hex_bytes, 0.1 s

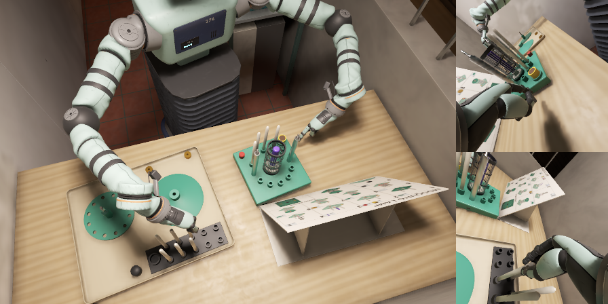R -116 845 221, 0 100 0, 94 0 -34, 4, tips 13 31 105, 20 46 106, 5 48 106. L 290 951 572, 0 100 0, 77 0 64, 0, tips 28 -65 79, 24 -93 102, 5 -34 54. Base. Camera 1000, 0 89 46, 100 1 0

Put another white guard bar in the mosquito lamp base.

7FF8017CF800800800FFF8008008008018197F580081D7F7800800800800800800FFF800800800800800800800800800800800800
